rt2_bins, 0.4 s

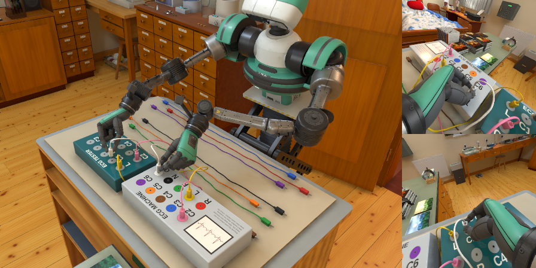R 762 -129 929, 44 57 -70, 78 -63 -2, 0, tips 13 35 123, 17 56 126, 6 45 63, -10 43 56, -22 42 51. L 694 48 920, 62 -42 -66, -55 -84 2, 0, tips 16 -36 124, 16 -57 125, 7 -45 63, -10 -43 56, -22 -42 51. Camera 1235 738 1613, -60 -58 -55, -70 71 2

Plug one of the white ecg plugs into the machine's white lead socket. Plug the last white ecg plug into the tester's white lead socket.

0 128 128 120 133 132 128 254 128 128 128 128 128 128 128 128 128 128 128 128 128 128 128 128 128 128 128 128 128 255 128 128 128 128 128 128 128 128 128 128 128 128 128 128 128
